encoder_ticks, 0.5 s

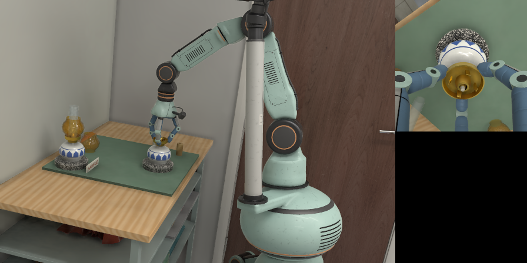R joints -35 9 113 -8 49 -28, 330 235 122, 0 0 -100, 37 93 0, 47, tips 0 -28 145, 29 16 146, -28 17 146. Torso joints 161. Base. Camera -902 1182 640, 71 -64 -29, -64 -76 12
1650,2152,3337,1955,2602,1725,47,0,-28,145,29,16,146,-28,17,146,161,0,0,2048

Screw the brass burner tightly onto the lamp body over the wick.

1649,2155,3336,1957,2602,2434,32,0,2,129,-12,-5,120,13,-6,120,161,0,0,2048
